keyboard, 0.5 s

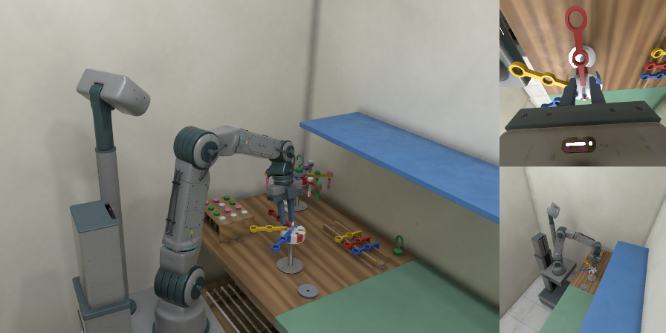R 144 773 1342, 13 97 -21, 85 0 52, 23. Base. Camera 934, 1 40 92, 100 -3 0

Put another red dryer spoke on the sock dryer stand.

> d51 r1 w35 i1 q20 j2 z3
